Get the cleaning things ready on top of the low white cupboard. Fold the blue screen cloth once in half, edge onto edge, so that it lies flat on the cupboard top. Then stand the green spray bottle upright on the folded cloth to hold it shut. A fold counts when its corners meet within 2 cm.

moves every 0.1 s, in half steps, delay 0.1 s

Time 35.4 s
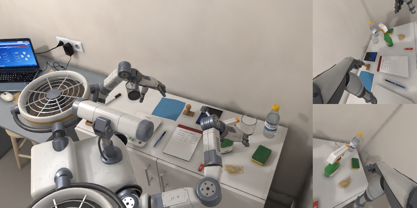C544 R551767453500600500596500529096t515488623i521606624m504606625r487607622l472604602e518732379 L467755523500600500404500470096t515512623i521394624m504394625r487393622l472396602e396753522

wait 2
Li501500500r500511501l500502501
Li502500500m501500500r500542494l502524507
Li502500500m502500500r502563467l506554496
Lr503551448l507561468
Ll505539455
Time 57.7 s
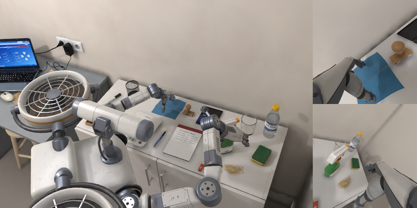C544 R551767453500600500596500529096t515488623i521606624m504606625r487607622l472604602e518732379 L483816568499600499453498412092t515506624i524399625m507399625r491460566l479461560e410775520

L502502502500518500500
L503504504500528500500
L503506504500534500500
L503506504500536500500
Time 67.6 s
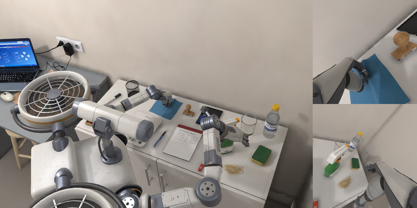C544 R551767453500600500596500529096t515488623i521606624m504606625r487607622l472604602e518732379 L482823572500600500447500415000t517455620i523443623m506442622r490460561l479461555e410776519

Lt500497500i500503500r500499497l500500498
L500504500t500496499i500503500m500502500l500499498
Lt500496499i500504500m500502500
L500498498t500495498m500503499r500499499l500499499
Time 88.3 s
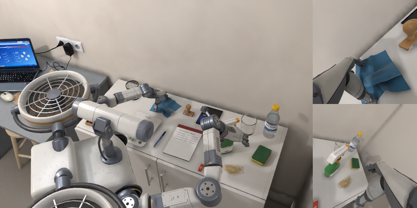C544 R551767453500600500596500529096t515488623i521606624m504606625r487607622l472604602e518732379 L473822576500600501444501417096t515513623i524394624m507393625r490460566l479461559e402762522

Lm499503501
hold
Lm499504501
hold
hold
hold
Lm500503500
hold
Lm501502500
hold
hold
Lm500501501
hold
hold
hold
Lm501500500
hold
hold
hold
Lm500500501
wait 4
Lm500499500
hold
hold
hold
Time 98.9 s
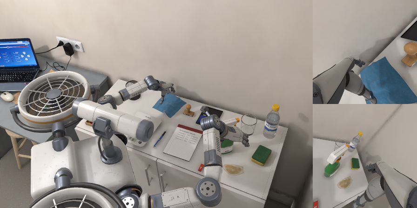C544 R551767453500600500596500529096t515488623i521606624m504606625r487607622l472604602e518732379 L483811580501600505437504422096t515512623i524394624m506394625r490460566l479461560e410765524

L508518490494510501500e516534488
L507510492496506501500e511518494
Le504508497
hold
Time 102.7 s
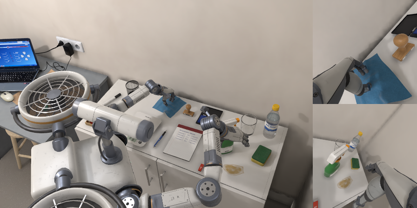C544 R551767453500600500596500529096t515488623i521606624m504606625r487607622l472604602e518732379 L485820577500600501432501427028t515475624i524432625m506431625r490460566l479461560e414776520

L500514500i500499500m500499500
L500512500
L500512500
L500514498
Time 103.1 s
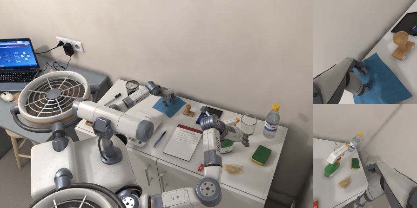C544 R551767453500600500596500529096t515488623i521606624m504606625r487607622l472604602e518732379 L485822577501600501432501427029t515475624i524431625m506431625r490460566l479461560e414776520

L498514498
Lt500499500
L498514500500500500500
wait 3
Lt500497500i500502500m500502500
L500516500t500494499i500503500r500500499
L500516502t501487497i499506498m500505498r500500497l500500498
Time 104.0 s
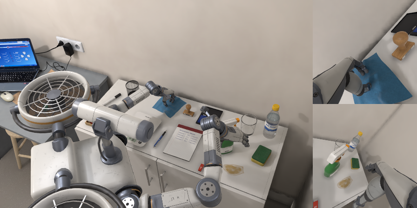C544 R551767453500600500596500529096t515488623i521606624m504606625r487607622l472604602e518732379 L485822577501600501432501427029t515476624i524432625m506432625r490460566l479461560e414777520

L500516502t502481495i499508498m500507498l501500497
L503514504m500506498r500500497
L503512504t501489497r500500497l501499497
L500510502500500500500t500495499i500503500m500503500r500500497
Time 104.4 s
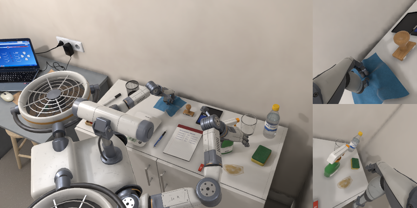C544 R551768453500600500596500529096t515488623i521606624m504606625r487607622l472604602e518732379 L486823578501600501432502427004t517459620i523441623m506439623r490460563l479461557e415777520

Lm500503500r500500497l500500498
L500510502t500497500i500502500m500503500r500500497l500500498
L500510502t500497500i500503500m500503500l500500498
L500508502t500496499m500503499r500499498l500499498
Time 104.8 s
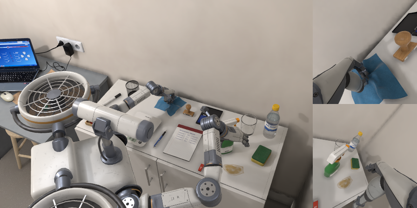C544 R551767453500600500596500529096t515488623i521606624m504606625r487607622l472604602e518732379 L487823579502600502432502427000t516457620i523444623m506442623r490460559l479460554e416777520

Lt500495498i500503500m500503499r500499498l500499498
L500510500500500500500t501494498m500503499
Li499503500r500499499l500499499
Lt501493498l500499499
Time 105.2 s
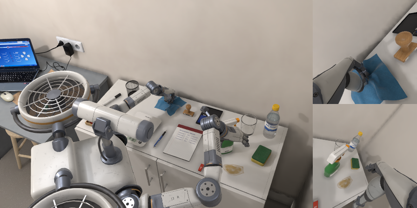C544 R551767453500600500596500529096t515488623i521606624m504606625r487607622l472604602e518732379 L487823579503600502432503427000t516457621i523445623m506445622r490459557l478459552e416777520

L498510498i499503499m500502500r499498499
Lt501492497i500504499
Lm500502500
Lt501491497
Lm500503499
hold
L498506498497500505500t500494498i499503499m500501499r500500501l500501501
L498504498t500503501i500498501m500496501r500502506l501502505
L497504496t499509502i501494501m500493502r500502505
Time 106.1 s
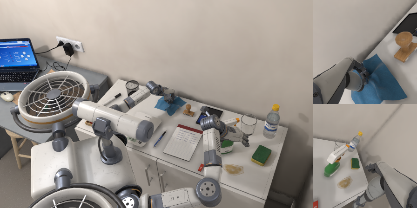C544 R551767453500600500596500529096t515488623i521606624m504606625r487607622l472604602e518732379 L487822579502600502431502427000t516457622i523445624m506446623r490458556l478458551e416777520

L495504495498500502500t499513502i501491501m500491502r500501508l501502507
L495504495t499511502i501490501
L495504495t500511501i500490501m500495500r500500504
L495506495t500510501i500491501m500496500
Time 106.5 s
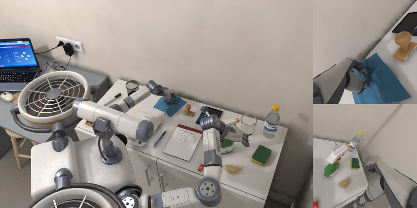C544 R551767453500600500596500529096t515488623i521606624m504606625r487607622l472604602e518732379 L486822579501600501431501427014t515466623i524438625m506437625r490459565l479461558e416776520

L495506495t500512501i500492500m500495500
L497500496t500511501i500492500
L497494496t500513501i500491500m500495500
L500486498t500510500i500498500
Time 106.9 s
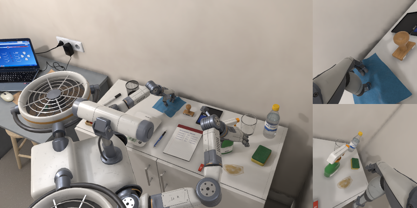C544 R551767453500600500596500529096t515488623i521606624m504606625r487607622l472604602e518732379 L485822578500600501431501427031t515476624i524428625m506432625r490460566l479461559e415776520

L502478500t500503500i500500501m500495500
L504480499t500498500i500502500
L502488500t500499500i500498500m500495500
L502496500
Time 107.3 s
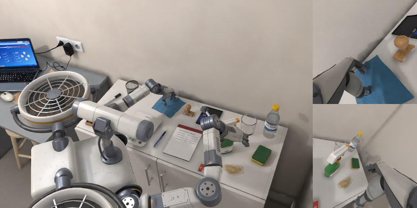C544 R551767453500600500596500529096t515488623i521606624m504606625r487607622l472604602e518732379 L486818577500600501431501427043t515484624i524425626m506427625r490460566l479461559e414775521

hold
hold
Lt500503500i500497500m500497500
hold
L502500498t500502500
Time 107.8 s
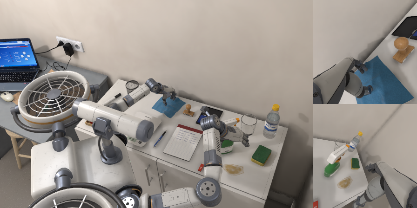C544 R551767453500600500596500529096t515488623i521606624m504606625r487607622l472604602e518732379 L486818577500600501431501427046t515484624i524423625m506423625r490460566l479461559e414775521

hold
Lt500503500i500497500m500497500
L500502500498500500500
L502500500
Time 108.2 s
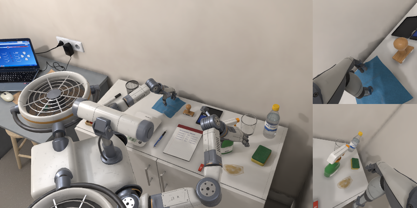C544 R551767453500600500596500529096t515488623i521606624m504606625r487607622l472604602e518732379 L486818577500600501431501427051t515486624i524420625m507420625r490460566l479461559e414775521

L502500500
Lt500503500i500497500m500497500
hold
hold
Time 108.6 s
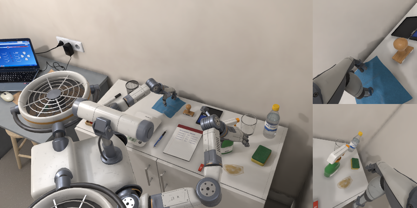C544 R551767453500600500596500529096t515488623i521606624m504606625r487607622l472604602e518732379 L486818577500600500431500427057t515489624i524417625m507417625r490460566l479461559e415775521

hold
Lt500503500i500497500m500497500
L502500498
hold
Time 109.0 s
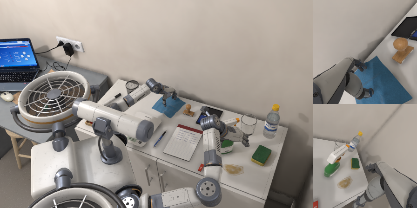C544 R551767453500600500596500529096t515488623i521606624m504606625r487607622l472604602e518732379 L486818577500600500431500427063t515492624i524414625m507414625r490460566l479461559e415775521

hold
Lt500503500i500497500m500497500
hold
L502500500
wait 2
